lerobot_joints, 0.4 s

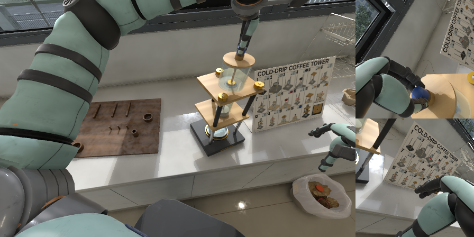R joints 64 85 -44 143 95 -100 107, 397 -227 1053, 0 0 -100, 100 0 0, 81, tips 13 -10 103, 18 89 104, 3 90 105. L joints 110 41 -65 87 109 -110 105, 545 17 1206, 0 -4 -100, -100 0 0, 12, tips 11 -25 104, 20 -49 105, 5 -51 105. Torso joints 259. Base. Head 22 45. Camera 122 29 1381, 58 27 -77, 37 -93 -4
{"right_j1.pos": 64.4, "right_j2.pos": 84.5, "right_j3.pos": -44.3, "right_j4.pos": 142.9, "right_j5.pos": 95.4, "right_j6.pos": -99.5, "right_j7.pos": 106.8, "right_grip.pos": 100, "right_thumb_x.pos": 12.7, "right_thumb_y.pos": -10.4, "right_thumb_z.pos": 103.3, "right_index_x.pos": 17.8, "right_index_y.pos": 89.0, "right_index_z.pos": 104.3, "right_middle_x.pos": 3.4, "right_middle_y.pos": 89.6, "right_middle_z.pos": 105.3, "left_j1.pos": 110.1, "left_j2.pos": 40.9, "left_j3.pos": -65.3, "left_j4.pos": 86.6, "left_j5.pos": 109.3, "left_j6.pos": -109.6, "left_j7.pos": 105.0, "left_grip.pos": 15, "left_thumb_x.pos": 11.3, "left_thumb_y.pos": -25.1, "left_thumb_z.pos": 103.9, "left_index_x.pos": 20.1, "left_index_y.pos": -49.2, "left_index_z.pos": 105.3, "left_middle_x.pos": 5.4, "left_middle_y.pos": -50.8, "left_middle_z.pos": 104.8, "t1.pos": 259.3, "forward.pos": 0.0, "left.pos": 0.0, "turn_left.pos": 0.0, "pan.pos": 22.1, "tilt.pos": 44.7}

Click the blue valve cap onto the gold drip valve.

{"right_j1.pos": 64.1, "right_j2.pos": 84.3, "right_j3.pos": -44.4, "right_j4.pos": 142.6, "right_j5.pos": 95.0, "right_j6.pos": -99.4, "right_j7.pos": 106.6, "right_grip.pos": 100, "right_thumb_x.pos": 12.6, "right_thumb_y.pos": -10.3, "right_thumb_z.pos": 103.3, "right_index_x.pos": 17.8, "right_index_y.pos": 89.0, "right_index_z.pos": 104.3, "right_middle_x.pos": 3.4, "right_middle_y.pos": 89.6, "right_middle_z.pos": 105.3, "left_j1.pos": 109.0, "left_j2.pos": 40.5, "left_j3.pos": -65.0, "left_j4.pos": 86.9, "left_j5.pos": 108.4, "left_j6.pos": -109.6, "left_j7.pos": 105.3, "left_grip.pos": 1, "left_thumb_x.pos": 16.5, "left_thumb_y.pos": -55.2, "left_thumb_z.pos": 90.1, "left_index_x.pos": 16.9, "left_index_y.pos": -32.7, "left_index_z.pos": 98.3, "left_middle_x.pos": 4.3, "left_middle_y.pos": -35.1, "left_middle_z.pos": 96.8, "t1.pos": 261.4, "forward.pos": 0.1, "left.pos": 0.1, "turn_left.pos": 0.0, "pan.pos": 22.1, "tilt.pos": 44.7}
